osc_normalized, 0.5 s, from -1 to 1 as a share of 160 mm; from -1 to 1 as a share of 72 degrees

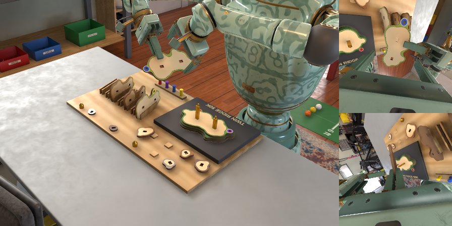R 483 -121 224, 11 76 -64, -10 -64 -76, 5. L 459 -50 257, -9 -63 -77, -5 -77 64, 110. Base. Camera 1154 757 755, -53 -64 -56, -78 62 3

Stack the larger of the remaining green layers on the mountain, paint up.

[0.000, 0.000, 0.000, 0.000, 0.000, 0.000, 1.00, -0.005, -0.062, -0.067, -0.005, -0.004, -0.006, -0.58, 0.000, 0.000, 0.000]
